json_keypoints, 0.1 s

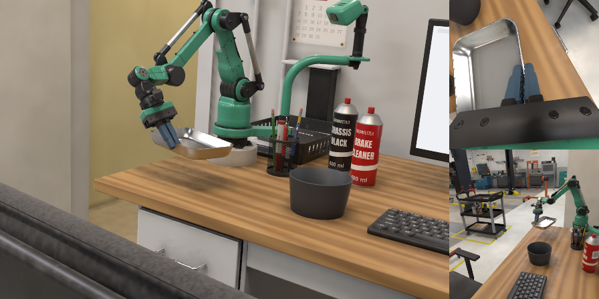R 268 -191 114, 44 45 -77, 46 -85 -24, 3. Camera 1629 -323 460, -95 18 -25, 17 98 6
{"arm": {"points": [215.0, -245.7, 206.4, 262.8, -181.6, 116.2, 273.2, -200.8, 110.9]}}

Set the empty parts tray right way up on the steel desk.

{"arm": {"points": [179.5, -257.7, 161.2, 230.8, -195.2, 71.9, 239.2, -212.6, 66.8]}}
